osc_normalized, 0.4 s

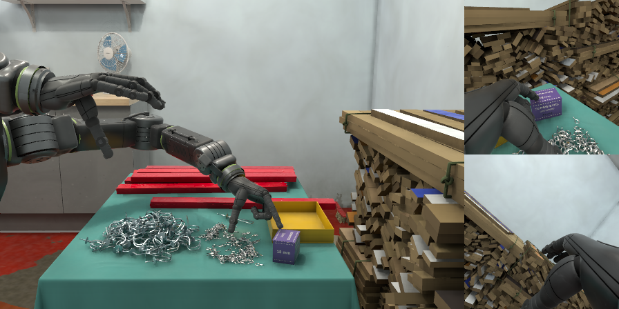R 568 151 1012, 50 47 -73, 53 50 68, 81, tips 13 -10 103, 18 89 104, 3 90 105, -11 90 102, -24 88 86. L 514 465 770, 44 -45 -78, -83 -54 -16, 61, tips 13 10 103, 13 -90 103, 5 -36 62, -8 -34 55, -18 -33 50. Camera 1090 -184 1103, -69 70 -21, 71 70 0

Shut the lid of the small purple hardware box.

[0.000, 0.000, 0.000, 0.000, 0.000, 0.000, -1.00, 0.000, 0.000, 0.000, 0.000, 0.000, 0.000, 0.000, 0.000, 0.000, 0.000, 0.000, 0.000, 0.000, 0.000, 0.000, -0.206, -0.140, 0.357, 0.000, 0.000, 0.000, -0.50, 0.000, 0.000, 0.000, 0.000, 0.000, 0.000, 0.000, 0.000, 0.000, 0.000, 0.000, 0.000, 0.000, 0.000, 0.000]
